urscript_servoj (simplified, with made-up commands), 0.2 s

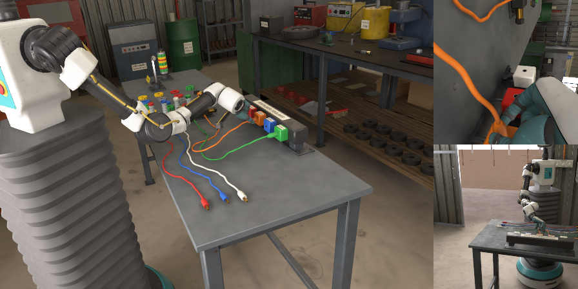R joints 24 22 75 45 -48 -90, 626 -377 936, 64 -36 -68, 50 87 0, 3, tips 20 34 123, 16 59 125, 7 45 63, -10 43 56, -22 42 51. Torso joints 452. Base. Camera -476 -1048 1474, 70 55 -44, 58 -81 -9
servoj([0.4198, 0.3867, 1.3172, 0.7846, -0.8368, -1.5635])
rq_move(246)
set_thumb([0.020, 0.034, 0.123])
set_index([0.016, 0.059, 0.125])
set_middle([0.007, 0.045, 0.063])
set_ring([-0.010, 0.043, 0.056])
set_little([-0.022, 0.042, 0.051])
set_torso([0.452])
set_base([0.000, 0.000, 0.0000])

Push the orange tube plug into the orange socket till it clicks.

servoj([0.4537, 0.3972, 1.2639, 0.8213, -0.8235, -1.6209])
rq_move(255)
set_thumb([0.019, 0.068, 0.106])
set_index([0.023, 0.025, 0.106])
set_ring([-0.010, 0.042, 0.056])
set_base([0.000, 0.000, -0.0004])
